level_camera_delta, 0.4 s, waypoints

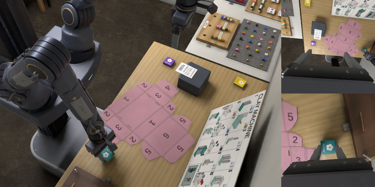R -135 1081 446, 13 98 -11, -63 0 -77, 45. L 150 742 767, 0 100 0, -45 0 -89, 110. Base. Camera 1896, 0 83 56, 100 0 0

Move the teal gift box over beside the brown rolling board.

R537450476500490500497 L499499500 B500500500
